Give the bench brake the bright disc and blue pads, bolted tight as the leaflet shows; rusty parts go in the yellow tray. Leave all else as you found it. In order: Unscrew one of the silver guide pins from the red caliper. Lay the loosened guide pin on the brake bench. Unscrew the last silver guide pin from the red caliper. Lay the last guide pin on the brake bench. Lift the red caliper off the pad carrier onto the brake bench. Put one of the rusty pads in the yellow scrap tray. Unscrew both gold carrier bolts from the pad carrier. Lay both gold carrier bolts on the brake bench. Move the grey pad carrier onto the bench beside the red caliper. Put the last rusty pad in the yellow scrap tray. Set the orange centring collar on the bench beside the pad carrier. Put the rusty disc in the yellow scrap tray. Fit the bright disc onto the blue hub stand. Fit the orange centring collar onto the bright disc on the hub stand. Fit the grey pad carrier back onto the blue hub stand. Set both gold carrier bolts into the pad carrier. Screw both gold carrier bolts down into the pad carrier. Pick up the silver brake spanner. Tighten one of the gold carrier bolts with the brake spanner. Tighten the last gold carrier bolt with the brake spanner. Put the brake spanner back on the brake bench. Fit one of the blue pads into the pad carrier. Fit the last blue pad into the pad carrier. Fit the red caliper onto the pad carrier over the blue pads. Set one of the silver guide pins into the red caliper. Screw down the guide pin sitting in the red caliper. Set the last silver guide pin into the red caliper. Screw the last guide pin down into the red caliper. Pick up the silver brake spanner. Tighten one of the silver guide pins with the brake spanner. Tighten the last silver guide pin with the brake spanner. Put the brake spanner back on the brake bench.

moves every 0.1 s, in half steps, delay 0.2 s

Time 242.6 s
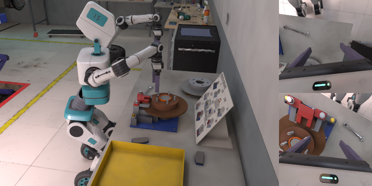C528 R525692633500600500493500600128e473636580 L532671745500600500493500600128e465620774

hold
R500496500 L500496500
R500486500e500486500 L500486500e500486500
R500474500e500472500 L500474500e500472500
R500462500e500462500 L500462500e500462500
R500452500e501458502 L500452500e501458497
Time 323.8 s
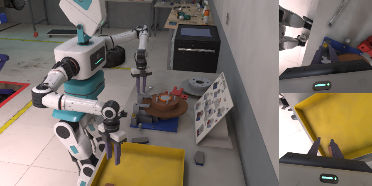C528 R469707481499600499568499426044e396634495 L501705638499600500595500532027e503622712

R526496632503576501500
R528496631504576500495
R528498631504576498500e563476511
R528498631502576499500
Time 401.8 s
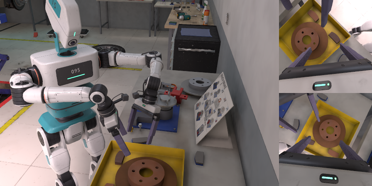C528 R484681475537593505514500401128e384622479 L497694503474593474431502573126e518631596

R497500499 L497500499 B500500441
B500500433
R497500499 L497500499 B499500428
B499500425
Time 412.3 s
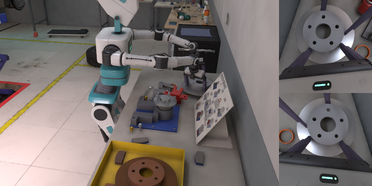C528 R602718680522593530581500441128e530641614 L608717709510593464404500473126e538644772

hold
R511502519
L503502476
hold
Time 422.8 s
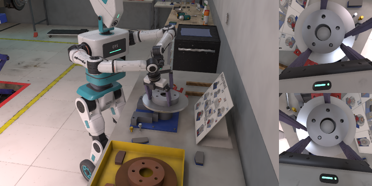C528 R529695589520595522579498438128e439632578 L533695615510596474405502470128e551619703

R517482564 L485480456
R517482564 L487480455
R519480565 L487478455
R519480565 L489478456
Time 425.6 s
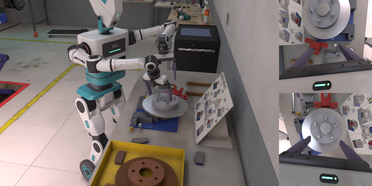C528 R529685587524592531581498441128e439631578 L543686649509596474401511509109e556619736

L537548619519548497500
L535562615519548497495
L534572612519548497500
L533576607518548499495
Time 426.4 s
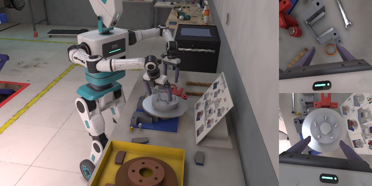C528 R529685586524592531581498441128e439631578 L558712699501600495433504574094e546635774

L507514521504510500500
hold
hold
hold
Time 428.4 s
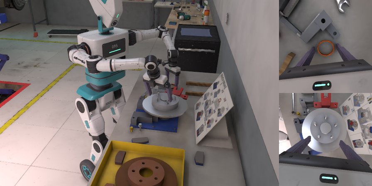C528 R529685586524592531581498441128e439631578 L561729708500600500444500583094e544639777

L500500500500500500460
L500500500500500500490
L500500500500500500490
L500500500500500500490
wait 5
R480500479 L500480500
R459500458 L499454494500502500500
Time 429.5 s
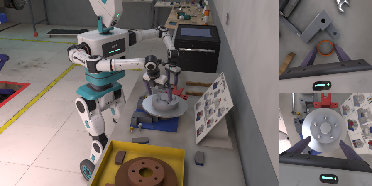C528 R529685586524592531581498441128e439631578 L561729708500600500444500583074e544639777

R450500450 L493418474500510500500e503482494
R455500454 L490392457500516500500e513470477
R473500471 L489378447500520500500
L485376444501522502500
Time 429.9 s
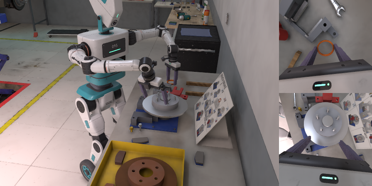C528 R522685579524592530581498441128e433632575 L561719705500600500447500585074e544638777

L485384440501522502500
L485396431500522500500
L481416419500524500500e526446418
L479440407500522500500e523448408
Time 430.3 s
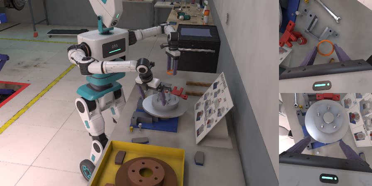C528 R519685576524592531581498441128e430632574 L558689691500600500463500593074e549629768

L476466393500522500500e519456394
L473488380500522500500e514468383
L471506372498522501500e505478376
L470516366497522499500e497488374
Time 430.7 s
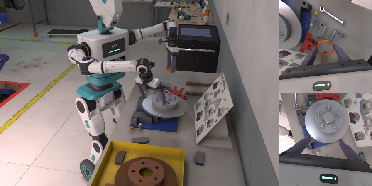C528 R519685576524592530581498441128e430632574 L552678670500600501480499598074e554618747

L470520366497522499500e487496372
L469520364497522499500
L469518364497522499500
L471518363497522499500
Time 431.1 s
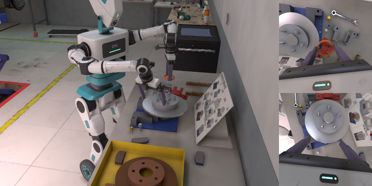C528 R519685576524592530581498441128e430632574 L546681641500600501496499600074e554615719

L473518367497522499500
L474518377496520497500
L481514406496516497500
L490508440497510499500
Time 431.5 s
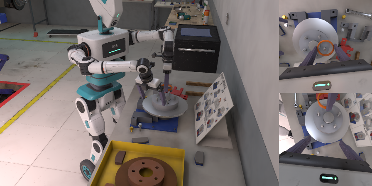C528 R519685576524592530581498441128e430632574 L539685612499600502513499599074e543619689

L500504470497504499500
R500500500
hold
hold
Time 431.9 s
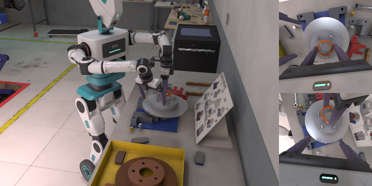C528 R519685576524592531581498441128e430632574 L536686601500600500520500598074e532623675

hold
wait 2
L503500501
hold
hold
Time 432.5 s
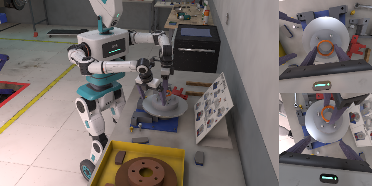C528 R519685576524592531581498441128e430632574 L537686601500600500519500598074e532623676

hold
L498518501
L499536503
L501538502
L500526500
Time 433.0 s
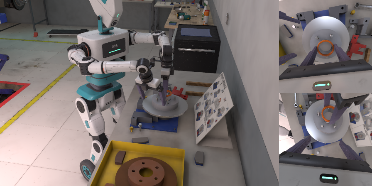C528 R519685576524592531581498441128e430632574 L537688601500600500519500598074e533623676

L499520498
L499516498
L500510500
hold
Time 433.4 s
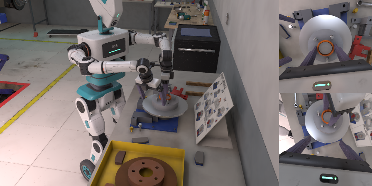C528 R519685576524592531581498441128e430632574 L537694601500600500519500598074e534626676

hold
L500502500500500500514
hold
hold
hold
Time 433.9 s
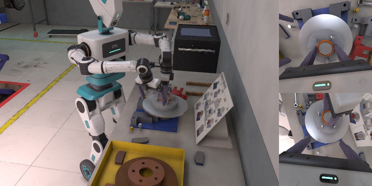C528 R519685576524592531581498441128e430632574 L537696601500600500519500598074e534627676

hold
hold
L500494500
L500482500
L500466500
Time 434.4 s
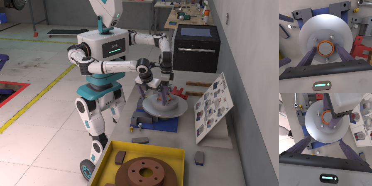C528 R519685576524592531581498441128e430632574 L537696601500600500519500598088e534627676

L500454500
R503498510500500500494 L501454522500492500495
R507496530498498501500 L502466563498476501500e550460566
R511494549495496503483 L508476594496464502490e569462597
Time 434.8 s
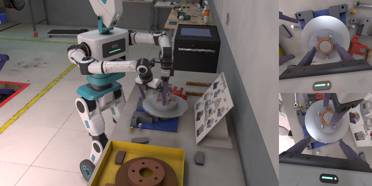C528 R519685576524592531581498441128e430632574 L537689601500600500519500598088e533624676

R519490581493494504500 L507490613497456504500
R524488607491492505473 L505506622497452504495
R525492621489490506500 L506524629497450504500
R521500623489490506489e547474531 L506538629498448505496
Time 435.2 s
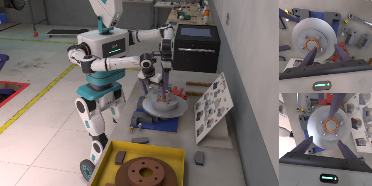C528 R522684590521594528583498444101e432630575 L538684622500600497491503600072e546617695

R518514620489490506500 L507546626498448505500
R513528616491490505488 L507548626500448504495
R508542614492490507500 L505546627501450506500
R501554611492490507489 L505544627499450507495e495528633
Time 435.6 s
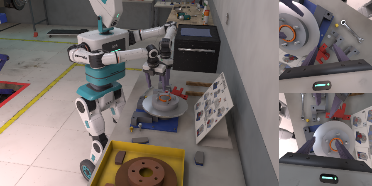C528 R526685616515597521587497451079e442625582 L540692650499600494454505589063e556618723

R500564609492490507500 L507546626498450505500
R500568609491490505490 L506546624500450504495
R498568606491490505500 L505544622501452506500
R496562598492492507496 L506542615499454507500
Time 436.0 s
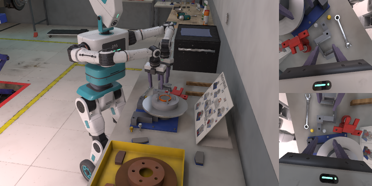C528 R527697640509598515591499458056e454627591 L541702677498600492424504565053e555625753

R497548574496494505500 L505532588500464504500
R501530547496496502500 L502520558502478504500
R500514521 L501510527503490501500
hold
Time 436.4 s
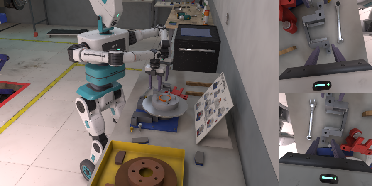C528 R526709659504599510593500463051e465632605 L542710699496599490408501539054e542637779

R500500500
L502498499500500500500
hold
R500500500 L500500500
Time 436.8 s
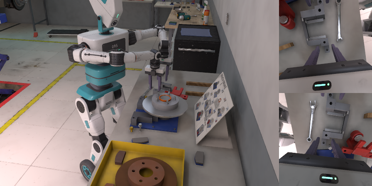C528 R526711661504599510593500463051e466633607 L542711701496599490407500536054e540638783

R500510500 L502510499
R502522499500498500500 L502522499
R502536499 L502536499
R500546500 L500546500
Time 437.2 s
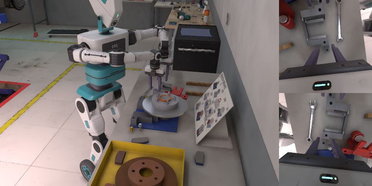C528 R526712661504599510593500463051e466633607 L542712701496599490407500536054e540638783

R500550500 L500550500
R499548498 L500548500
R500532500 L500530500
L500510500
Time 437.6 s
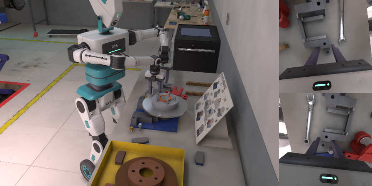C528 R526721661504599510593500464051e467638608 L542721701496599490407500536054e541639781

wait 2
R500500500500500500460 L500500500500500500460
R500500500500500500460 L500500500500500500460
R500500500500500500460 L500500500500500500460
R500500500500500500460
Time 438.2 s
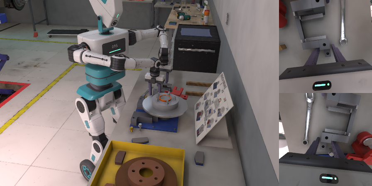C528 R526725661504599510593500464051e467640608 L542725701496599490407500536054e542639781

R500500500500500500490
R500500500500500500490
R500500500500500500490
hold
L500500500500500500461
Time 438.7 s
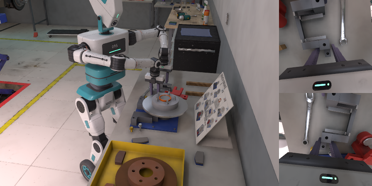C528 R526725661504599510593500464035e467640608 L542725701496599490407500536054e542639781

hold
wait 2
R500486500 L500486500
R498470501500502500500 L500470500500502500500
R484448504500508500500 L496448497500508500500
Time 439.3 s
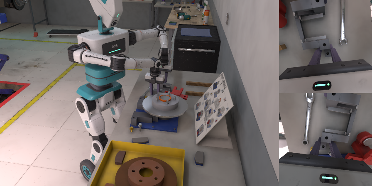C528 R526725661504599510593500464035e467640608 L542725701496599490407500536036e542639781

R466428509499518498500 L492432498499518498500
R455420513499524498500 L486422496499524498500
R448420517500528500500 L483422498500528500500
R444420519502530499500 L482422496502530499500
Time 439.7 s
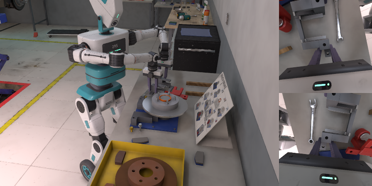C528 R523715662504599509590500457035e466634605 L541715701495599490410500543036e540639782

R444422519502530499500e476438486 L482422492502530499500
R448426517500530500500 L484428488500530500500
R456434511500530500500 L489436481500530500500e518466470
R470454496500530500500 L502456462500530500500
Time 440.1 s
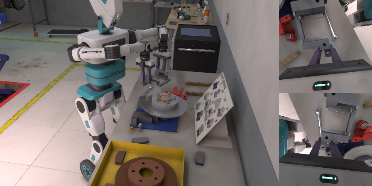C528 R511698666506599508579500438035e461621601 L538698700493599492421500562036e542636780

R485474476499530498500 L514476442501530497500
R497496461500528500500 L525494425500530500500
R508508452500526500500 L531506419499528498500
R509512458499520498500 L527510433499520498500
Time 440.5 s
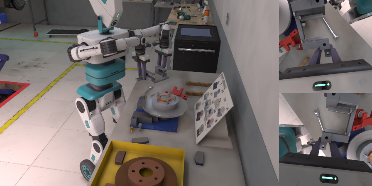C528 R504689664508599507560501420035e456614599 L538689690491599494440499580036e547628771

R506508474497512499500 L517506456499514498500
R501500490497506499500 L507502480
R501498497
hold
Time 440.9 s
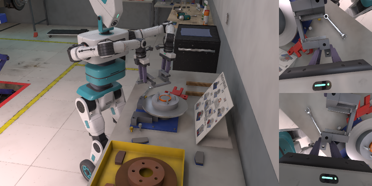C528 R506691657509599506548501412035e453614594 L543691677490599496452499588036e553624756

R500496500497500499500 L500496500499500498500
R498496501
hold
hold
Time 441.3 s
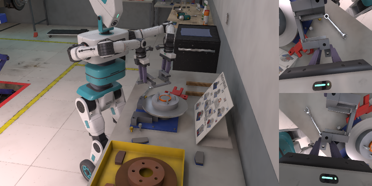C528 R506691656509599506548500412035e453614594 L543691677490599495452500588036e554624756

hold
hold
hold
L498496501
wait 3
B496500500
B483500500
B468500500
B457500500
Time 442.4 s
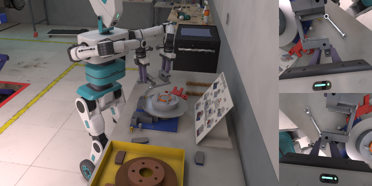C528 R505691657509599506548500412035e452614595 L543691677490599495452500588036e553624756

B455500500
B462500500
B477500500
L503498496 B493500498
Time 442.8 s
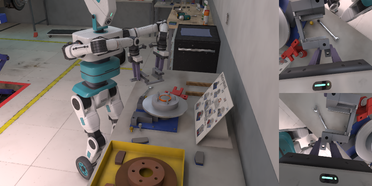C528 R493691668509599505548500412035e441614606 L531691689490599495452500588036e541624767

B501500492
B503500483
B501500473
L497494499 B500500463
